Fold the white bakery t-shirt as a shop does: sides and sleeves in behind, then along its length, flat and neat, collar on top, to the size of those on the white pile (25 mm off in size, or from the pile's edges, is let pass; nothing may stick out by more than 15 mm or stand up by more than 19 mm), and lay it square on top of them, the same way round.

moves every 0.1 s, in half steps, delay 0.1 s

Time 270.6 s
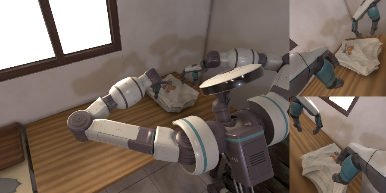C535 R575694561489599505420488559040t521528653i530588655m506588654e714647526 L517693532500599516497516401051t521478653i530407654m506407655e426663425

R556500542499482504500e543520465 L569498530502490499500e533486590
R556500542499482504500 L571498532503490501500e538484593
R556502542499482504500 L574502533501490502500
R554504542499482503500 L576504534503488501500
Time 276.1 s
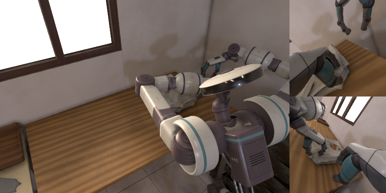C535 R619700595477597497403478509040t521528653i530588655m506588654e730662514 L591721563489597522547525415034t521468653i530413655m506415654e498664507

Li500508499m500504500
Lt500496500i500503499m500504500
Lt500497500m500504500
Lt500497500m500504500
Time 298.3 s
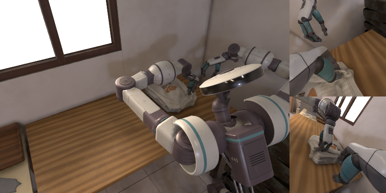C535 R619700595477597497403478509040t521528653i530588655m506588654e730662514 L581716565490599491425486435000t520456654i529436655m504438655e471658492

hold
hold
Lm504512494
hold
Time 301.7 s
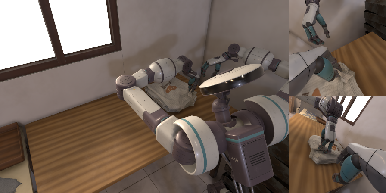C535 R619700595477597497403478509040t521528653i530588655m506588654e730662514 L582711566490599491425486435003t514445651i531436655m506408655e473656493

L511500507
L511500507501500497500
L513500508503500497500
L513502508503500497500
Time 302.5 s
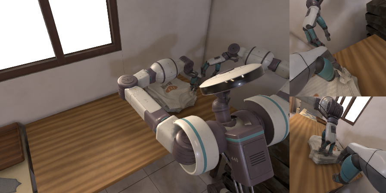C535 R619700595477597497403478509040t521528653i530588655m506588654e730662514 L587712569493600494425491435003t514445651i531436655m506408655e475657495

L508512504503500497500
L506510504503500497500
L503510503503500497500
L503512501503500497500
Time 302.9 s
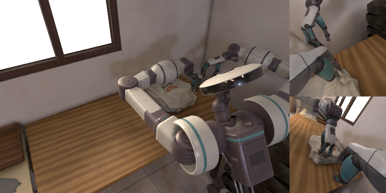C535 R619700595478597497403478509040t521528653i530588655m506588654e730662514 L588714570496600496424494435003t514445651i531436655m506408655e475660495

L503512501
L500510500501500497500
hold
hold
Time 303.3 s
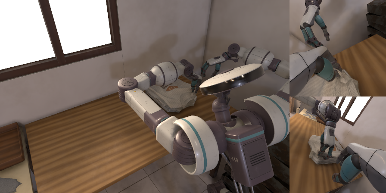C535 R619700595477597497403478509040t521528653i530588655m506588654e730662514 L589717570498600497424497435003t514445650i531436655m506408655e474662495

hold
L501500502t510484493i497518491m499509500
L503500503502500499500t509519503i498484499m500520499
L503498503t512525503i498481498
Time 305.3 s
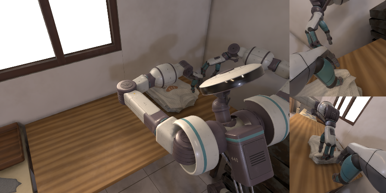C535 R619700595478597497403478509040t521528653i530588655m506588654e730662514 L592713573505600504426507434040t521472653i530411655m506412654e473664494

L497472499498494501500e499476498
L493468498498494501500
L489468498497492503500
L486468497497492503500
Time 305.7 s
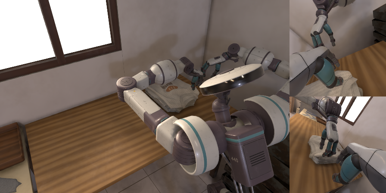C535 R619700595477597497403478509040t521528653i530588655m506588654e730662514 L591707573504600503429505430040t521472653i530411655m506412654e473658493

L484468497497492503500
L480470497499492503500
L477472496499492503500
L476474494497492503500
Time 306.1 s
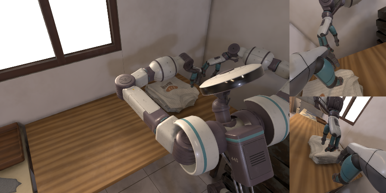C535 R619700595477597497403478509040t521528653i530588655m506588654e730662514 L586700572502600502433502425040t521472653i530411655m506412654e471654492

L476478494496494501500e486478486
L479484495498494501500
L482488496499496503500
L490494497
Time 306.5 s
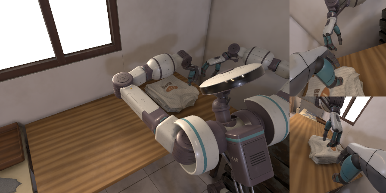C535 R619700595477597497403478509040t521528653i530588655m506588654e730662514 L582696570500600500437500423040t521472653i530411655m506412654e469650489

hold
hold
L490498497500496500500
L482494492497490499500
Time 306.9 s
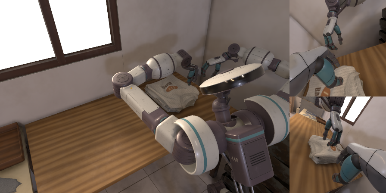C535 R619700595477597497403478509040t521528653i530588655m506588654e730662514 L581696570500600500438500422040t521472653i530411655m506412654e468650488

L477492489496488499500
L474492488496488499500
L472492489496488499500
L470492488496486499500
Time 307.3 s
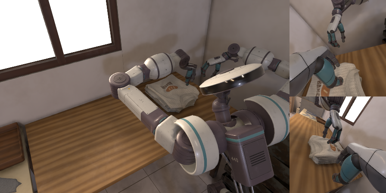C535 R619700595477597497403478509040t521528653i530588655m506588654e730662514 L575694567501600497445498416040t521472653i530411655m506412654e464648485

R497496499499502496500 L467490484496484499500e480482480
R494490500496506495500 L463490481494484500500e478480474
R491488499495510493500 L459490481494482500500
R490488497497512491500 L457492482494482500500
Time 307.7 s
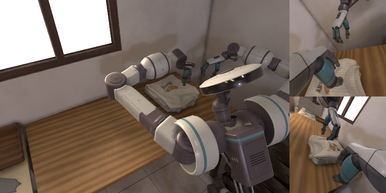C535 R618699595480598496403480512040t521528653i530588655m506588654e729661514 L569692564502600494454495411040t521472653i530411655m506412654e461646481

R488488496497512491500 L456494480494480500500
R485486495496512489500 L456492478494480500500
R485486495494514489500 L451492477494480500500e475482467
R483484495494516489500 L451494475492480501500
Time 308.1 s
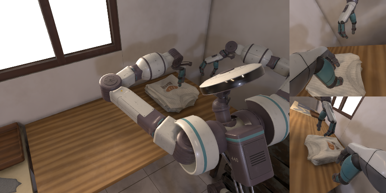C535 R616696594488599493403490523040t521528653i530588655m506588654e727658516 L557691559504599489470491405040t521472653i530411655m506412654e454643473

R481486494495516487500 L450494474492480501500
R478486491495516487500 L448494474494480500500
R475488490493518488500 L448496474494480500500
R475488490493518488500e481472513 L449498476494480500500
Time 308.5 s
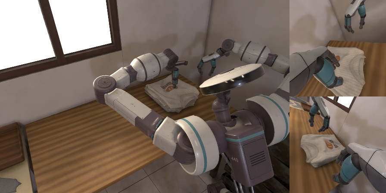C535 R612693592495599491406499534040t521528653i530588655m506588654e725655518 L548690553506599485483487402040t521472653i530411655m506412654e449642467

R475492490495516487500 L451498475494480500500
R473492491495516487500 L451500475492480501500e476492462
R471492489493516488500 L452500475494482500500e481490464
R472494489493516488500 L453500477494484500500e478496463
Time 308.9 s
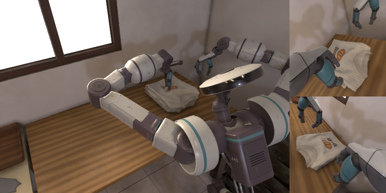C535 R606691589504599485413511547040t521528653i530588655m506588654e719649522 L536689547510598482500482402040t521472653i530411655m506412654e442641457

R474496488496516489500 L456500478494484500500e482498468
R474496488497514491500 L458502479494486500500
R475498490497512491500 L463502479496486501500
R478498491497512491500 L465502481496488501500
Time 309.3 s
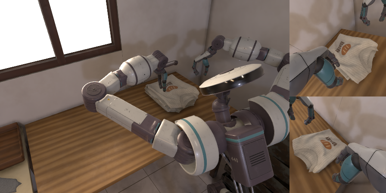C535 R601690587510598481419519556040t521528653i530588655m506588654e714645526 L527690542512597479511478403040t521472653i530411655m506412654e438642450

R479500490495510491500 L469500484496490499500
R482500492496508495500 L474500486496490499500
R490500495499504496500 L485500493
hold
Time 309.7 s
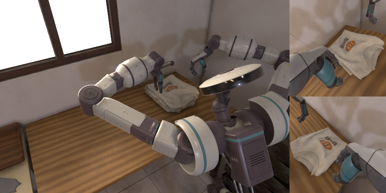C535 R597690585513597478424524560040t521528653i530588655m506588654e710642528 L521690539514596478517476405040t521472653i530411655m506412654e436642445

hold
hold
R493506498501502502500 L506506504501498502500
R488510496503502503500 L512512509503498501500
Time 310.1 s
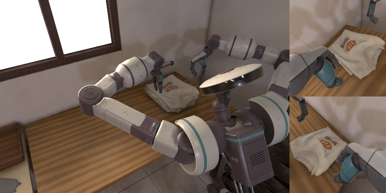C535 R597690585513597478424524561040t521528653i530588655m506588654e710642528 L522690539514597478518476405040t521472653i530411655m506412654e436642446

R485514495503502503500 L515516512505498502500e507498512
R485516493503504503500 L517516513505496502500e507494512
R484518491503504503500 L519518512505496502500
R484518491506504504500 L517522513505496502500
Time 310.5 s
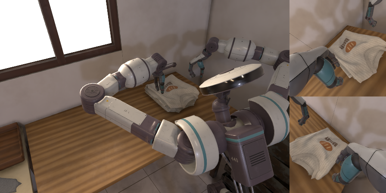C535 R593694583510597480425521563040t521528653i530588655m506588654e710643528 L525694542513597482520479404040t521472653i530411655m506412654e438642450

R482524492506504504500 L517524513507496502500
R482526492506504504500e502504499 L519524512508496504500
R482526492506506504500e504504499 L519528512508494504500
R485526493506506506500e502506499 L517528513508494504500
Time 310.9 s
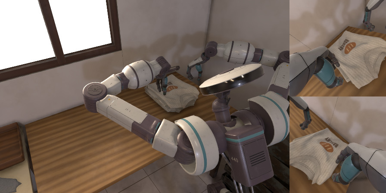C535 R589698582508598484427516566040t521528653i530588655m506588654e710644528 L529699545511598486524484404040t521472653i530411655m506412654e439643453

R487530492506504506500 L515530512508494504500
R487530492506506506500 L516532509508494504500
R487530494506506506500 L514532510508496504500
R490530495506506504500 L512532509508496504500
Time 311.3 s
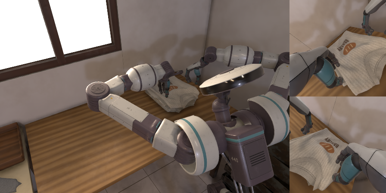C535 R586705581502599489430510570040t521528653i530588655m506588654e712647528 L532706548509599492529490405040t521472653i530411655m506412654e442646458

R492532495506504504500 L508530505508494504500e507504512
R494532496506504504500 L508530504507494502500
R495530498506504504500 L508528504507496502500
R497528497506504504500 L505530502505496502500
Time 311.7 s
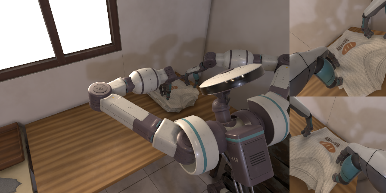C535 R584712580499600493432505573040t521528653i530588655m506588654e712650528 L534713549507600498532496405040t521472653i530411655m506412654e443648461

R497526497506504504500e509504495 L503526501505496502500
R499522498504504505500e503502497 L502524499505496502500
R499518498503504503500e504508499 L502520499505496502500
R500516500503504503500 L502516499
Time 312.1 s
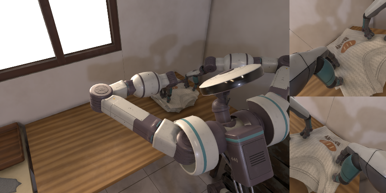C535 R584717580496600496434501575040t521528653i530588655m506588654e713651528 L534717550506600501535499406040t521472653i530411655m506412654e443651462

R500514500 L500514500501500502500
hold
hold
R500504500
R500506500
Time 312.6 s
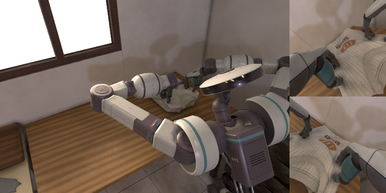C535 R584719579495600497435499576040t521528653i530588655m506588654e714652527 L535719550505600503535501406040t522472653i530412654m506412654e444651463

L503504501m500499501
R498504501 Li500501500
R496502499 L503504503
Rm500501501 L506504504
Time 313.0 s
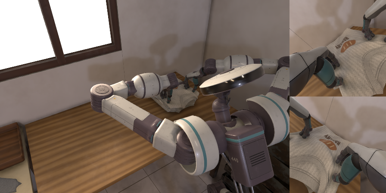C535 R584719579495600497435499576040t521528653i530588655m506588654e714652528 L535719550505600503535501406040t521472653i530412654m506412654e444651463

R497502499 L508504505
R497502499 L508504505
R495502498t501500499 L508504505
L508504505i500499501m500498501
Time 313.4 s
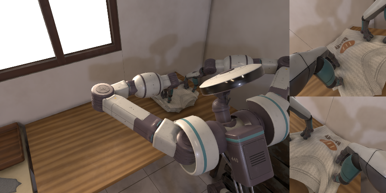C535 R583719579495600497435499576040t521528653i530588655m506589655e713652528 L536719551504600502535501406039t521472653i530413654m506412654e445652465

R496502499 L508504504
L505504502
hold
Rt501501501 L503502501
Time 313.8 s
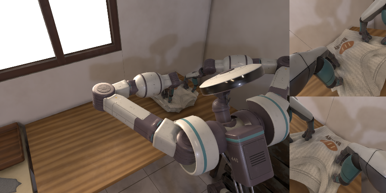C535 R582719579495600497435499576041t521527652i530588655m506589655e713652528 L537719551504600503536501407040t521472653i530412655m506412655e446652466

R500494500499498498500m500500499e500498500 L503494501i501499499e502490499
R500484500497498497500e496490501 L503486501m500498500e502484499
R501478502495498498500e494488502 L503480501
R501476502497496497500e496490501 L500476500
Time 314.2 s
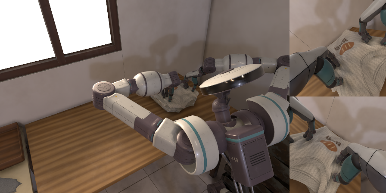C535 R582716579497600495434502575040t522528653i530588655m506589654e712651529 L538716551505600502535500406041t521472653i531411654m506410655e446649465

R501472504497496497500e497482499 L500474500i499501500m500501500
R503472503494496496500t500499500e497482499 L499480498
R506466504494494496500 L500484500500506500500
R506464504494494496500 L501488502502512499500
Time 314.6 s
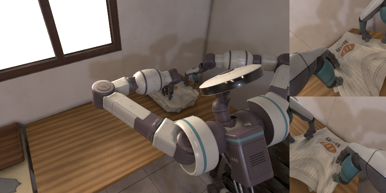C535 R583711579499600492431505573040t522528653i530588655m506589654e712648528 L537712551505600502535501406040t521472653i530412654m506411655e446648465

R508468504494496496500 L500494500502516499500
R510468505494496496500 L497494499503518501500
R512466509494494494500 L497492499502520499500
R513468508494494494500 L500492500502522499500
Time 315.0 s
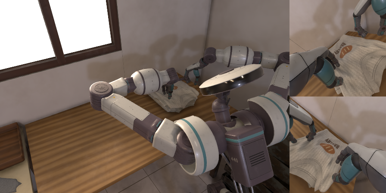C535 R585703580503599488429510570040t522527653i530588655m506589654e711646528 L537710551504600503523502403040t521472653i530412654m506411655e444648462

R515472507494494494500 L498492501502524499500e488500479
R518474508494494496500 L497494499502526499500e487498477
R521474510494496496500 L497492499503528501500
R521476510494496496500 L497492499502530499500
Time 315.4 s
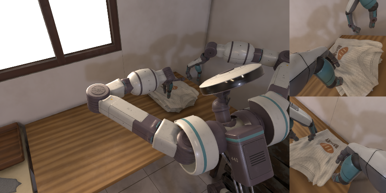C535 R590696582507598483426517565040t522527653i530588655m506589654e710643528 L537708551504600504501504400040t521472653i530412654m506411655e440648456

R521480510494496496500 L497494499502530499500
R519480510494496496500 L496494499502530499500
R519482510494496496500 L495494498502530499500
R518484508496496495500e498498501 L497494497502532499500e488504479
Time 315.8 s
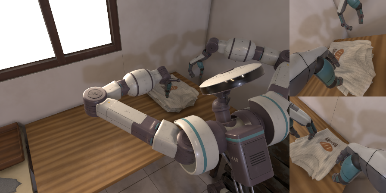C535 R594692584511597479425521562040t522527653i530588655m506589654e710642528 L536707551505600504478505403040t521472653i530412654m506411655e437650452

R515488507497496497500e497492499 L495496498502532499500
R513492508497498497500 L495496498502530499500
R508494504 L495498498502530499500
L495498498502530499500e494506489
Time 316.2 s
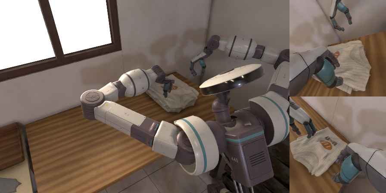C535 R597690585513597478424524561040t522527653i530588655m506589654e710641528 L536706550505600505458507409040t521472653i530412654m506411655e436651449

L495500498502528499500
L495500498502526499500
L495502498500524500500
L495500498502524499500
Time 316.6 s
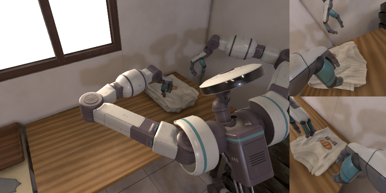C535 R597690585513597478424524561040t522527653i530588655m506589654e710641528 L535706550506600505439508422040t521472653i530412654m506411655e434654447

L495500498502522499500
L497502497500520500500
L497502497500518500500e501508504
L497502499500514500500
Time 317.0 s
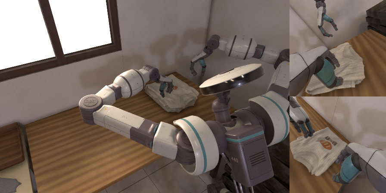C535 R597690585513597478424524561040t522527653i530588655m506589654e710641528 L534706549507600506427509432040t521472653i530412654m506411655e434657447

L497502499500508500500
hold
hold
hold
R484502487t500497500i500504500m500503501 L491498493500498500500
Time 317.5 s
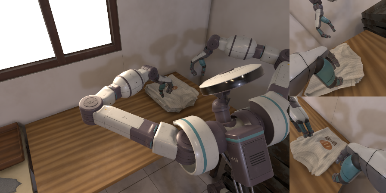C535 R597690585513597478424524561040t522527653i530588655m506589654e710641528 L533706549507600506425509435040t521472653i530412654m506411655e434658447

R467502474503502501500t500495500i500505500m500505501e494506506 L482498485502496499500
R455500465505504502500m500504500e490516512 L474496480503496497500
R451498460505504502500e487506511 L471494479501496497500
R451502458505504502500t500499500 L466494476501494497500
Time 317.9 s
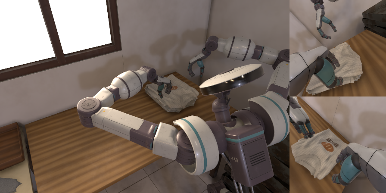C535 R590690579512597480425522563049t521523653i530593655m506593655e708642530 L529705546508599507426511433040t521472653i530412654m506411655e431658440

R451504458506506504500 L464494472503494497500e481500447
R448502457506506504500 L460492472503494497500
R447502453506506504500 L459490470503494497500
R446506451506506504500 L457494469503494497500
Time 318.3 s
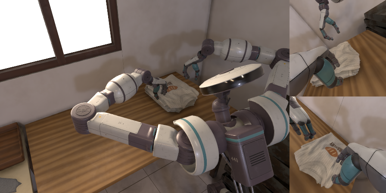C535 R578691570509598484427518567050t521523653i530593655m506593654e703640532 L521704540510599510430514430040t521472653i530412654m506411655e426659428

R449508453506506504500e474484511 L457494469503494497500
R449510453508506504500e472482512 L459492468501494497500
R451510452508506505500e472486512 L459492470501494497500
R453512453506506506500e468484512 L460494472501494497500
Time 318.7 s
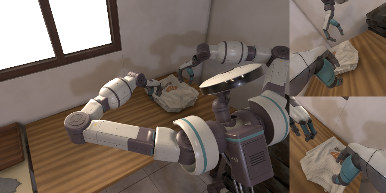C535 R568692561506599488430512570050t521523653i530593655m506593654e699638534 L513702534511599512433517428040t521472653i530412654m506411655e424660418

R456514456508508504500e467486514 L463494473503494497500
R459516457508508504500e465488515 L465494474
R462518459508508505500 L468494477502496499500
R467518461508508505500 L474494482502496499500
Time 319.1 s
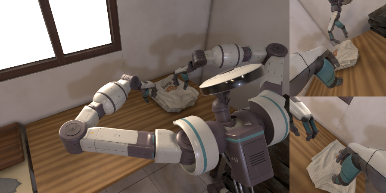C535 R557695551501600494434505575050t521523653i530593655m506593654e690634538 L504701527513598515437520425040t521472653i530412654m506411655e422662404

R470522464508508505500 L479496484501496497500
R471522468508508505500 L488498491
R474524469508506504500
R479526471508506504500
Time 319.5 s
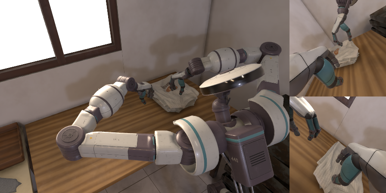C535 R550700543497600501439497579050t521523653i530593655m506593654e682635541 L501700525514598516439521424040t521472653i530412654m506411655e422663399

R483528476508508505500e464500511
R485528478508508505500 L500500500
R488528479508508504500
R489530483508506504500
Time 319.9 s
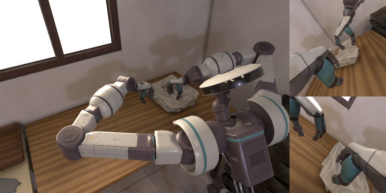C535 R547706538494600507444491582050t521523653i530593655m506593654e675636544 L501700525514598516439521424040t521472653i530412654m506411655e422663399

R491530486508506504500
R494530489506506504500
R497528491506506504500e477510508
R497528491507506502500
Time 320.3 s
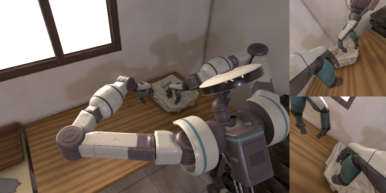C535 R545712535491599512449485584050t521523653i530593655m506593654e669639547 L501700525514598516439521424040t521472653i530412654m506411655e422663399

R497526492507506502500
R498526494505506502500
R499524496503504503500
R499522498505504502500 L500500500
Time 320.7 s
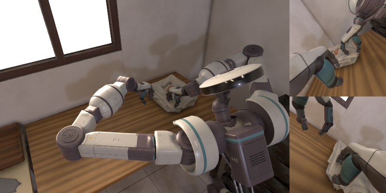C535 R544717534490598517452480586050t521523653i530593655m506593654e666641548 L501700525514598516439521424040t521472653i530412654m506411655e422663399

R499520498
hold
R500504500
hold
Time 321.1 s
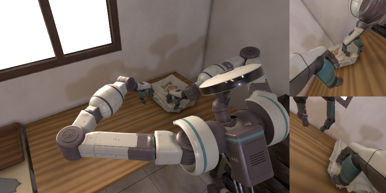C535 R544721534490598519454478586050t521523653i530593655m506593654e663645549 L501700525514598516439521424040t521472653i530412654m506411655e422663399

hold
Rt500502500i500498500m500499500
Rt500506500i500495500m500496500
Ri500495500
Rt500505500i500495500m500496500
Rt500504500i500494500m500496500
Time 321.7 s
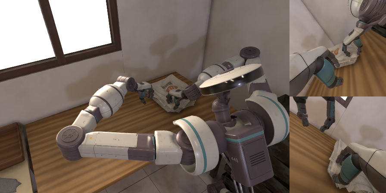C535 R544721534490598519454478586041t522528653i530589655m506590654e663645549 L501700525514598516439521424040t521472653i530412654m506411655e422663399

Rt500504500i500494500m500496500
Rt500504500i500494500m500496500
Rt500504500i500494500m500495500
Rt500504500i500493500
